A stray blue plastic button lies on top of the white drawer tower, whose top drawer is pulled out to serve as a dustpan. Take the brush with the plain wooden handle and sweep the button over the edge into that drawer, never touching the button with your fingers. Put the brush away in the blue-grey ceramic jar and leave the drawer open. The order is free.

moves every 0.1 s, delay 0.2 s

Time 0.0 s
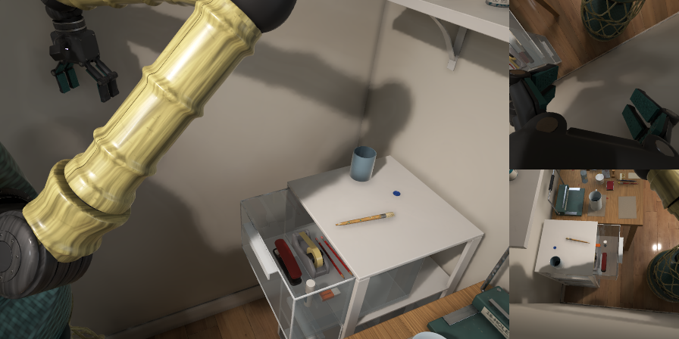C536 R402594457500600500409500541112e501523389

hold
R504501499500501500500
R511503498500502500495
R523506496500503500500
R536509494500505500496
R544511493500507500500
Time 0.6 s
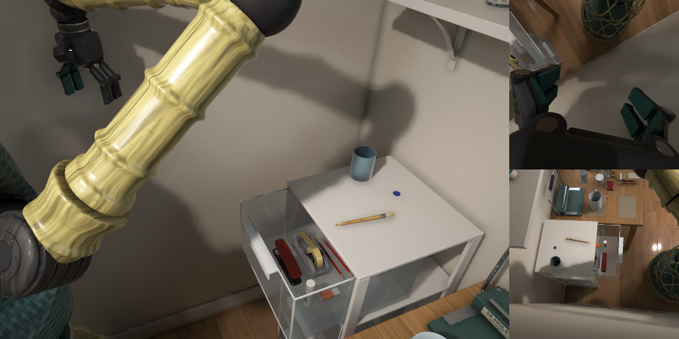C536 R405595456500600500410500543107e502524388

R548512492500508500495
R550513491500508499500
R550512491500508499496
R550512492500508499500
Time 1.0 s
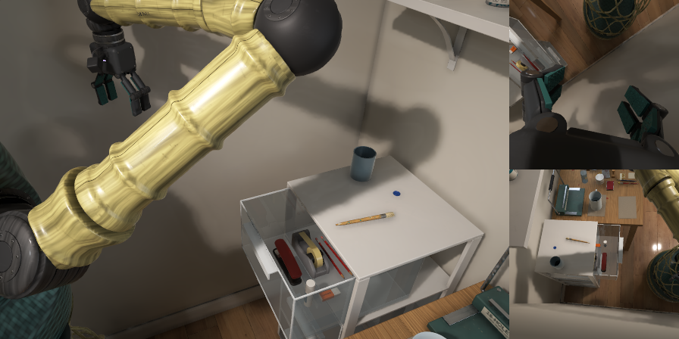C536 R428601452499600500415499553098e518537372

R550513492500508499496
R550513492500509499500
R550513491500509499496
R550513492500508499500
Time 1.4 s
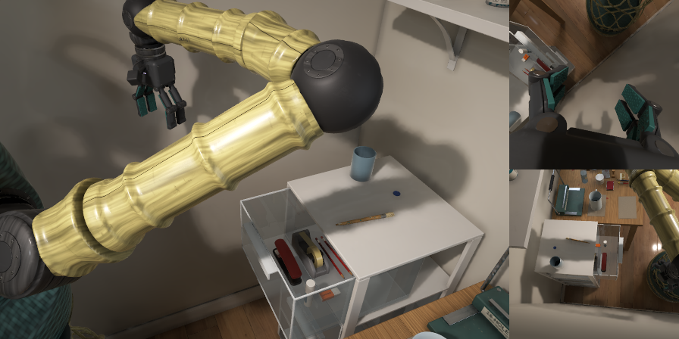C536 R447606449499600500422499562090e526546360

R550513492500508499496
R550512492500508499500
R551512492500508499495
R550512492499508499500
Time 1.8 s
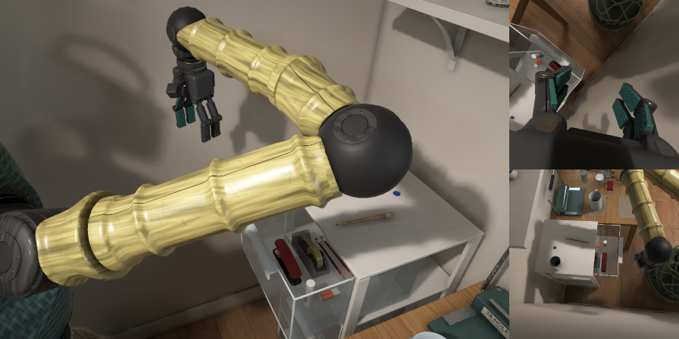C536 R472612444499600500431499572082e534564341

R550512492499508499496
R550512493500508498500
R550512492500509498496
R551512492500509499500
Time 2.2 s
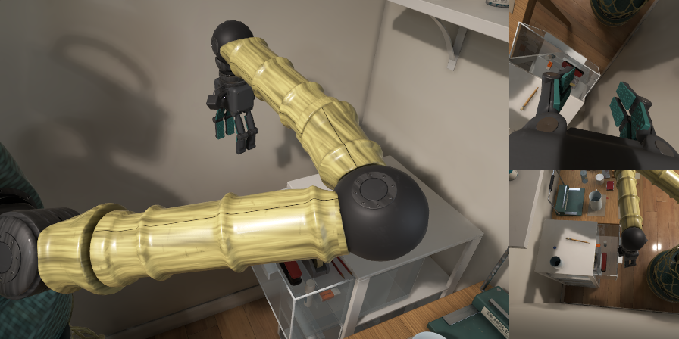C536 R491617441499600500439499579073e537575332

R550512492500508499496
R550512492500508499500
R550512492500508499497
R550512492500508498500
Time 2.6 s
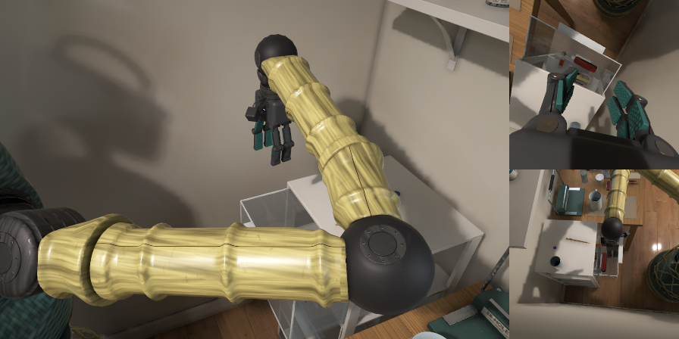C536 R514623437499600500450499586064e538587322

R550512492500508498500
R551512492500508499500
R551512492500509499500
R550511493500509499500
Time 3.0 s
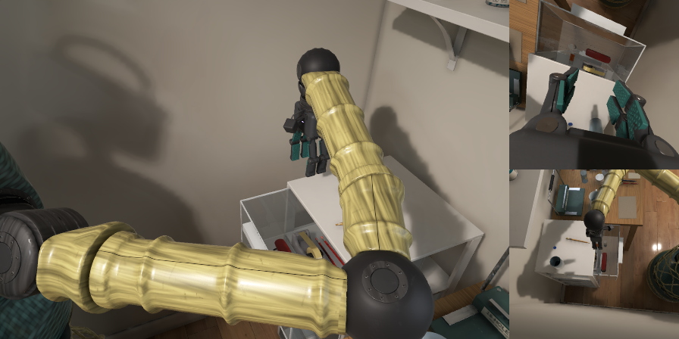C536 R536629433499600500460500592061e538595315

R549511493500508499500
R542509494500507498500
R533507495500505498500
R520504497500503499500
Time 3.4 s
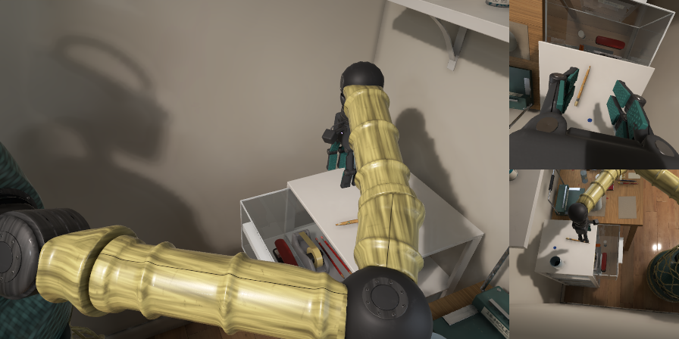C536 R560635429499600500473500596061e537600313

R508500500
R501498501
hold
hold
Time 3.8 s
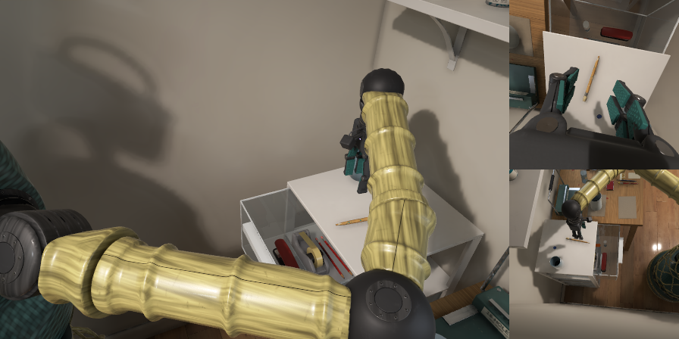C536 R566637428499600500476500597061e537600313

hold
hold
hold
R496499502
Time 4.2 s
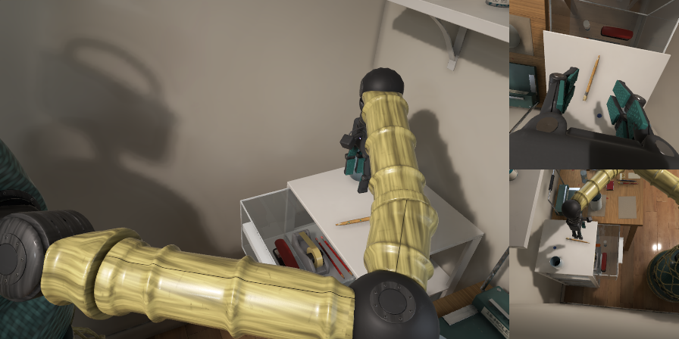C536 R566636428500600500476500597061e537600313

R496499502
hold
R499500500
hold
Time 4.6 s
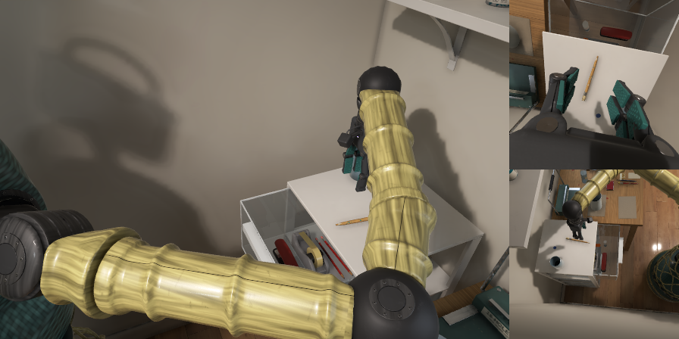C536 R564636428500600500476500597061e537599313

hold
R501507500500501500494
R501516500500501500483
R501528500
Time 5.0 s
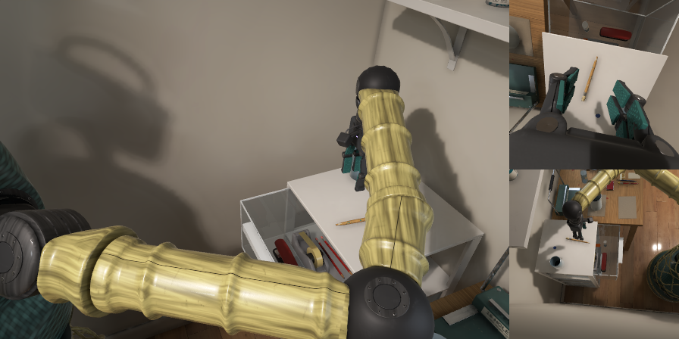C536 R564637429500600500476500597061e537600313

R501538499500500500484
R500545500
R498546501500501500494
R497541501
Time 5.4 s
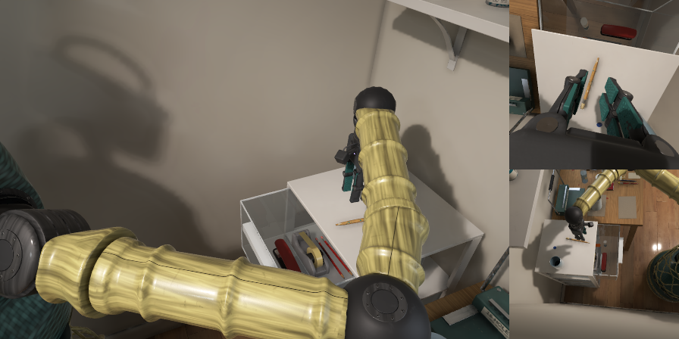C536 R565650428500600500477500597030e537603312

R497532501
R497523501501500499500
R498515501
R497513501
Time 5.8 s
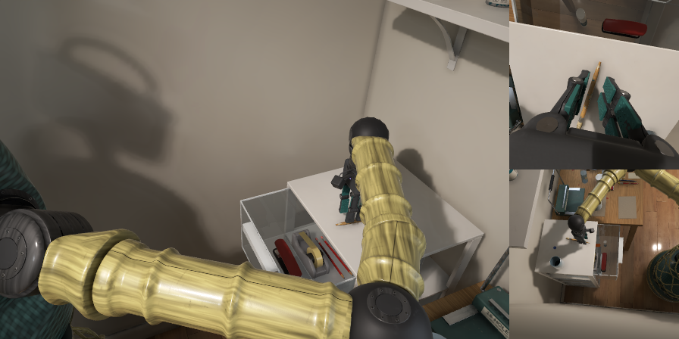C536 R565668429500600500478500597027e537605312

R497512501
R498508501
R499504500
R499503500
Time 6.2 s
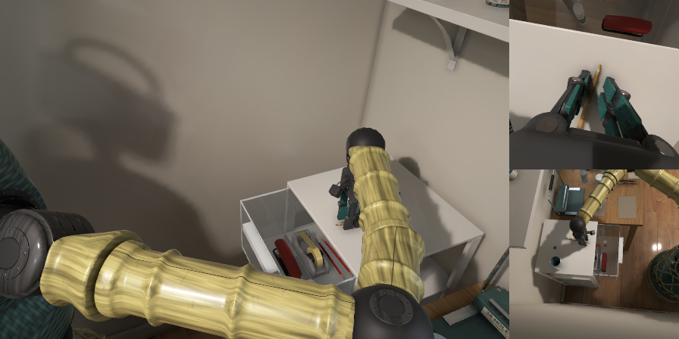C536 R564673429500600500478500597027e537606312

hold
hold
hold
R500503500500500500490
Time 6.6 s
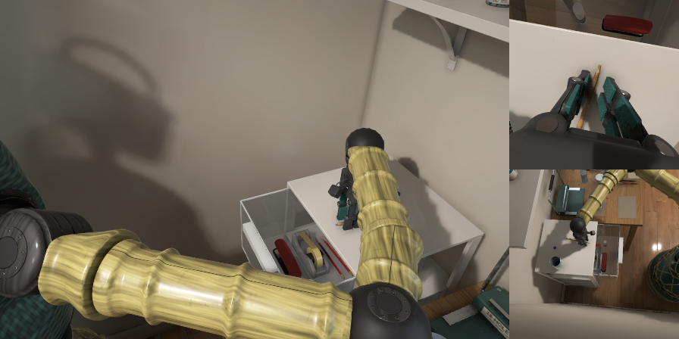C536 R564673429500600500477500597027e537606312

R500503500500500500490
R500503499500501500490
R501503499500501500492
R501503499500500500492
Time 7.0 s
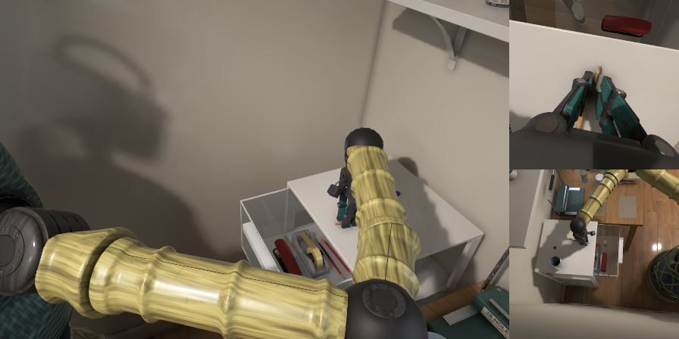C536 R564673429500600500478500598015e538606312

R501502499500500500491
hold
hold
hold
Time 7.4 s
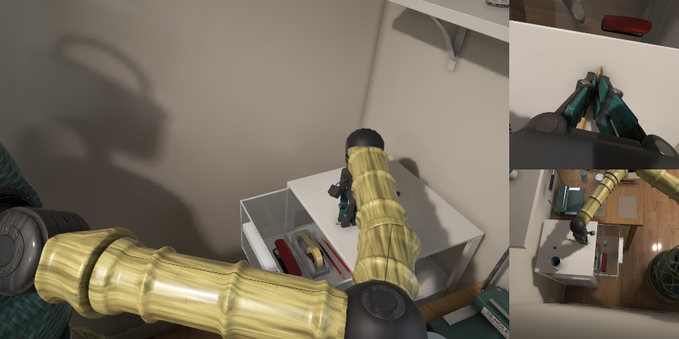C536 R564673429500600500478500598008e537606312

hold
R500498503501499501500
R501494507
R503487512501500502500
R503482514501500502500
R501483512501500502500
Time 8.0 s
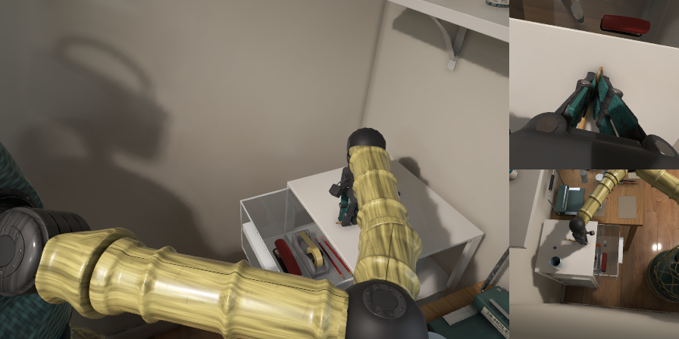C536 R565673430499600501477499597008e538605313

R500488509501500501500
R499493505
hold
hold
